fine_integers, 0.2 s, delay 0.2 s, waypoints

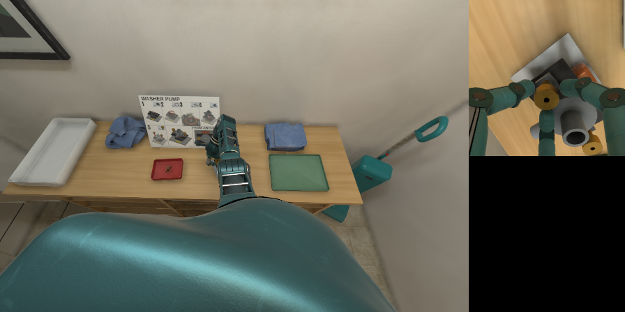R 443 281 101, 0 0 -100, 92 -39 0, 34, tips 0 -24 153, 22 13 153, -23 13 153. Base. Camera 90 27 885, 46 21 -87, 41 -91 0
44277,28104,10077,26143,17376,3,3416,0,-2446,15289,2220,1282,15252,-2256,1302,15260,0,0,0

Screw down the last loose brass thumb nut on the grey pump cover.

44191,28135,9972,26168,17383,18,929,0,-1746,14989,1420,782,14952,-1456,803,14960,-4,0,-2
